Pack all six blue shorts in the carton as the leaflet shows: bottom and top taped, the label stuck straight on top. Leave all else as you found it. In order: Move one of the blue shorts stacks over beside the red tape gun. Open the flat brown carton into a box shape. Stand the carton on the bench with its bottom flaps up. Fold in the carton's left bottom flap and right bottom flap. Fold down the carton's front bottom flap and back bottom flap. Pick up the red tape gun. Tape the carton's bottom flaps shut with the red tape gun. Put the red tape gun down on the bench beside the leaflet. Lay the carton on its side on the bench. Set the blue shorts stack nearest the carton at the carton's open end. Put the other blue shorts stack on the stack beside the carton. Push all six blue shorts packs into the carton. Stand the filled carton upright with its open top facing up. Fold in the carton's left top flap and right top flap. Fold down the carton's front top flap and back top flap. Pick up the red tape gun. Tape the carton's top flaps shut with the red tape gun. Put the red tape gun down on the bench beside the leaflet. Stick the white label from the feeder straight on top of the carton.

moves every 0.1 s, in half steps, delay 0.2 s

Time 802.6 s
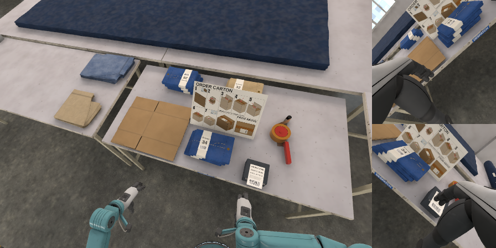C560 R533717264500600500530500595096t515488623i521606624m504606625e596658226 L418726277500600500470500405096t515512623i521394624m504394625e398696187

hold
R498500499499500502500
R495504497497504505500
R490510493494508512500e503502499
R482516486488512523500e504502497
R473520482484520532500e509504496
R465522476479528541500e510508494
R458520472473536549500e511510492
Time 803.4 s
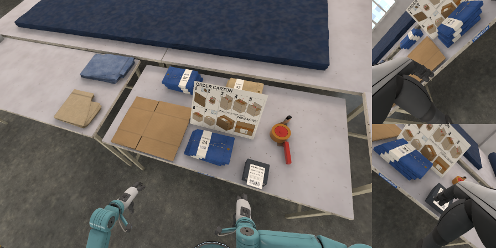C560 R530719262490599495535508593096t515488623i521606624m504606625e597658226 L418726277500600500470500405096t515512623i521394624m504394625e398697187

R451516468467544557500e514512489
R447510468459552562500e514514489
R443500471451562565500e515514488
R440488476443572568500e515514488
R442478486436580568500e516516486
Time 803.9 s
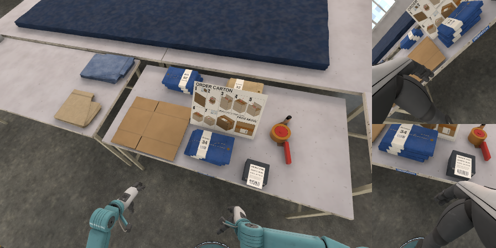C560 R516723254442580483551552569096t515488623i521606624m504606625e600661224 L418726277500600500470500405096t515512623i521394624m504394625e398697187

R449468499429588569500e519518485
R459458515420594569500e520516483
R469452529410596571500e519518480
R484450546406596571500e519518480
R501454561401596571500e519518480
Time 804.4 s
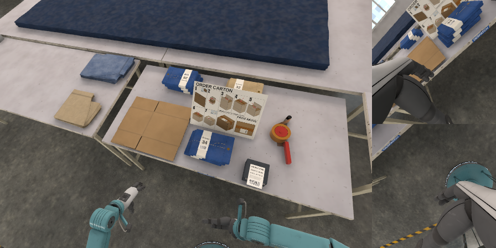C560 R500714253404524514522596486096t515488623i521606624m504606625e604665220 L418726277500600500470500405096t515512623i521394624m504394625e398697187

R519460573398594572500e519518480
R536470579398592574500e518518478
R550482582398588576500e518518478
R563492579403584576500
R574504576410580575500
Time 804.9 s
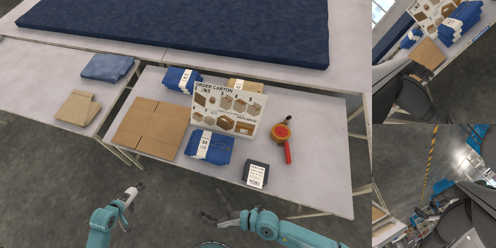C560 R505702275444517581422524441096t515488623i521606624m504606625e610670214 L418726277500600500470500405096t515512623i521394624m504394625e398696187

R581512570418576573500e515514479
R586520561428572571500e513508484
R584522551437566567500e513508484
R581528539447560561500e511510483
R574528531455554553500e509508487
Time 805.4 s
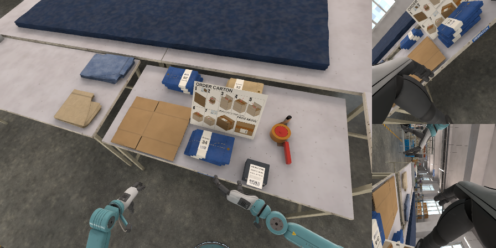C560 R525705292477555581415448511096t515488623i521606624m504606625e613673210 L418726277500600500470500405096t515512623i521394624m504394625e398696187

R567528523464548545500e506508488
R557526516473540536500e505506491
R544518511481530529500e504504493
R529514506486520518500e502502496
R514508503494512508500e501502498
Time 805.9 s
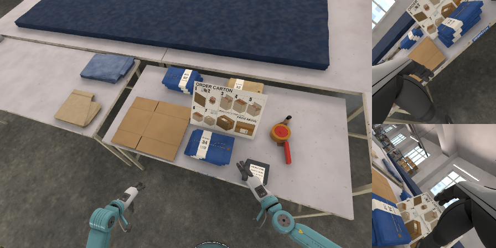C560 R544713300481574564464434566096t515488623i521606624m504606625e615675206 L418726277500600500470500405096t515512623i521394624m504394625e398696186

hold
R500500500500500500500
R500498500
hold
R500496500 L500498500
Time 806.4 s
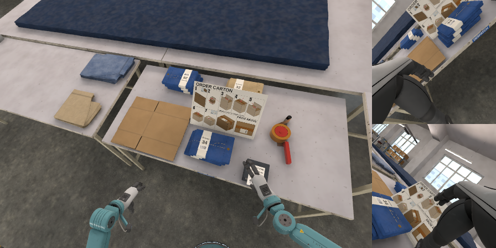C560 R548715300481577561477436573096t515488623i521606624m504606625e616676206 L418726277500600500470500405096t515512623i521394624m504394625e398696186

R500482500 L500494500
R500460500 L500488500
R500428500 L500480500
R500400500e522426514 L500472500
R500384500e521412515 L500468500
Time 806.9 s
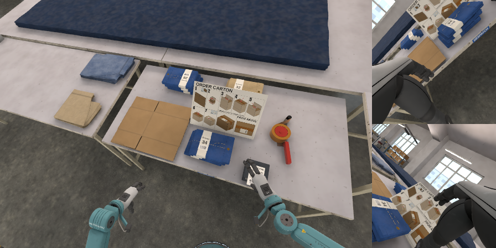C560 R548711300481577561477436573096t515488623i521606624m504606625e617673206 L418725277500600500470500405096t515512623i521394624m504394625e397696187

R500380500e516408513 L500466500
R498376499e512408508 L500464500
R500378500e507410504 L500466500
R500384500e502418501 L500468500
R500398500e499426497 L500472500
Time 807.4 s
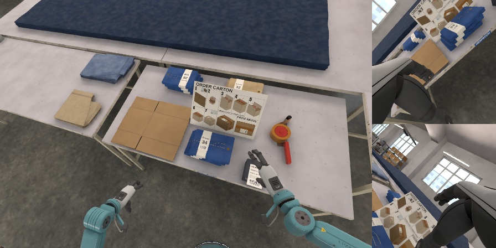C560 R548678300481577561477436573096t515488623i521606624m504606625e622646209 L418716277500600500470500405096t515512623i521394624m504394625e394693190

R500428500e497444496 L500480500
R500458500 L500488500
R500480500
hold
hold
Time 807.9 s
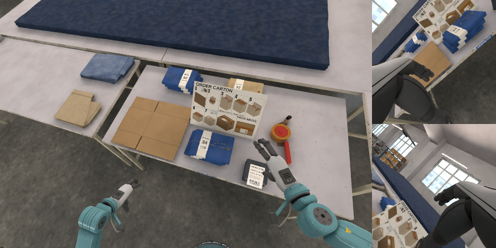C560 R548658300481577561477436573096t515488623i521606624m504606625e622634209 L418710277500600500470500405096t515512623i521394624m504394625e393692192

hold
B501502499
B505507498
L499500502 B510513496
B514519494
B518525492
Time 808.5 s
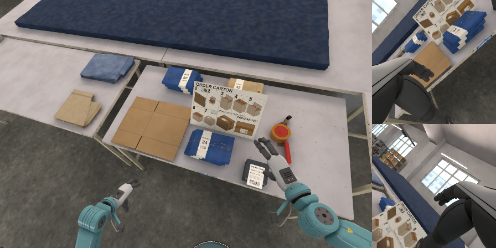C560 R548657301481576562477436573096t515488623i521606624m504606625e621634209 L417710278500600500469500405096t515512623i521394624m504394625e392692193

B522530490
B525535488
B529539486
B532543485
B534547485
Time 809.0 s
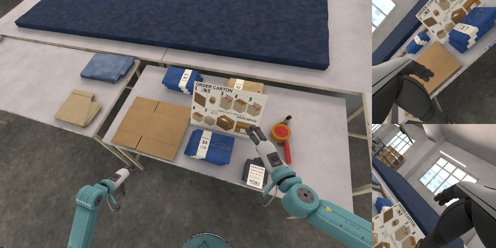C560 R542657314483577562480436574096t515488623i521606624m504606625e612634220 L411710296500600500466500406096t515512623i521394624m504394625e382692212

B537550484
B539552482
B540554481
B541555481
B541556482
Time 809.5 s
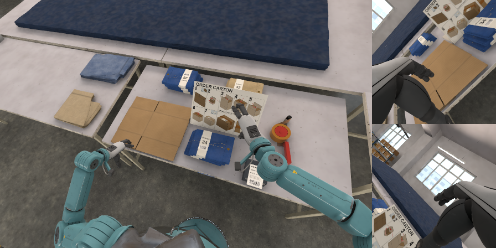C560 R532657339487577563484436575096t515488623i521606624m504606625e596634241 L400710329500600500460500408096t515512623i521394624m504394625e367692247

B541556482
B540554482
B539553482
B538551482
R500500500 B536548483
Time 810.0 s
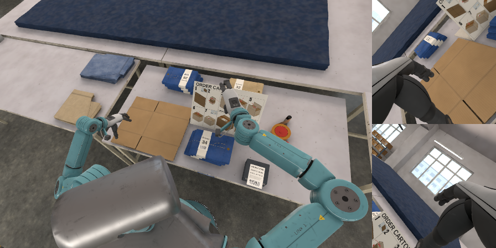C560 R521658372492577564490436576096t515488623i521606624m504606625e576634271 L389710372500600500453500412096t515512623i521394624m504394625e348692297

B533545485
B530541487
B527537488
B524532489
B520527490
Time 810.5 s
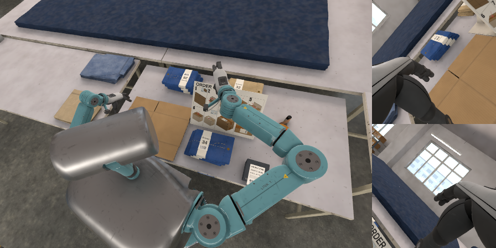C560 R516658396496577564495436576096t515488623i521606624m504606625e565634291 L383710405500600500448500415096t515512623i521394624m504394625e338692331

B516522493
B511516495
B507510497
hold
hold
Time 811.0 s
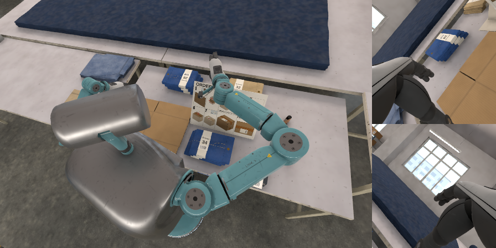C560 R513658408498577564497436577096t515488623i521606624m504606625e560634300 L381710421500600500445500416096t515512623i521394624m504394625e335692345

hold
hold
hold
hold
hold
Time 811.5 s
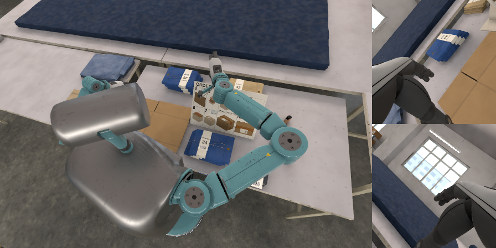C560 R513657409498577564497436577096t515488623i521606624m504606625e560634301 L381710421500600500445500416096t515512623i521394624m504394625e335692346

hold
R500506500e501522503 L500506500
R499518502e504554504 L500518500e500516500
R502532501e508578506 L500530500e501530503
R502544501e507592508 L502540501e502540501
R501550503e504596509 L501548503e504542497
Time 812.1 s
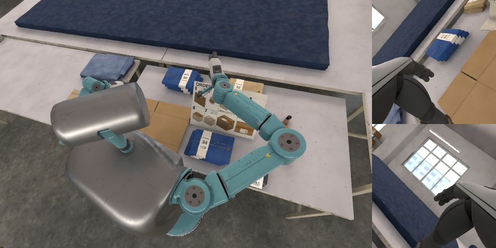C560 R513660409498577564497436577096t515488623i521606624m504606625e561644302 L381713421500600500445500416096t515512623i521394624m504394625e335695346

R499556502e504598511 L500556500e505544494
R500550500e503584508 L500550500e504544497
R502546501e503576508 L500546500e504544500
R500544500499500502500e504572511 L500544500499500502500e504542500
R500544500e502572510 L500544500e504540500
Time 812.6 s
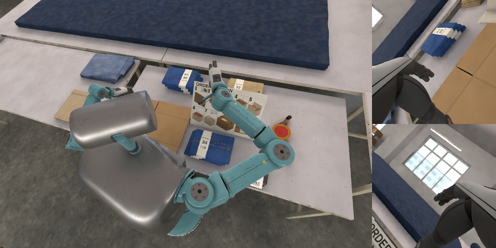C560 R514673409498577564497436577096t515488623i521606624m504606625e562663304 L382725422500600500445500416096t515512623i521394624m504394625e336704345

R500540500500500500500e502564510 L500538500e503538499
R500540500e502564510 L500538500e504538497
R500536500e501562512 L500538500e504538497
R500538500e501562512 L500538500e504538497
R499538502e501562512 L500538500e504538497
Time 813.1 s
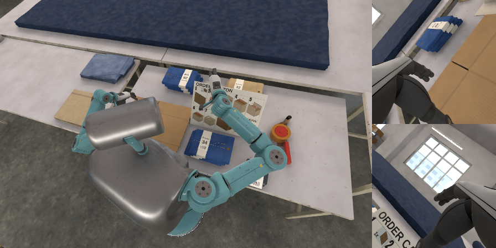C560 R514685409498577564498436577096t515488623i521606624m504606625e562685307 L382737422499600500445499416096t515512623i521394624m504394625e337717344

R499538502e500564513 L500540500e504538497
R500538500e500568513 L500540500e504538497
R499540497e497574514 L500540500e504538496
R499536497e496572516 L498536499501500498500e504536496
R498526499501500498500e496566521 L498526499e503534499
